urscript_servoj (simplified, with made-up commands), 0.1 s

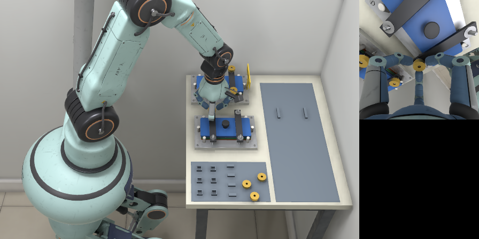R joints -27 10 128 -9 32 -168, 304 164 50, 0 0 -100, -92 -39 0, 28, tips 0 -22 132, 19 11 133, -19 11 133. Torso joints 192. Base. Camera 194 -843 1209, 0 64 -77, 100 -1 -1
servoj([-0.4714, 0.1818, 2.2340, -0.1645, 0.5665, -2.9376])
rq_move(204)
set_thumb([0.000, -0.022, 0.132])
set_index([0.019, 0.011, 0.133])
set_middle([-0.019, 0.011, 0.133])
set_torso([0.192])
set_base([0.000, 0.000, 0.0000])

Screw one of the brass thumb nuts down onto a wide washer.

servoj([-0.4708, 0.1812, 2.2347, -0.1645, 0.5657, -2.9340])
rq_move(216)
set_thumb([0.000, -0.017, 0.133])
set_index([0.015, 0.008, 0.132])
set_middle([-0.015, 0.009, 0.133])
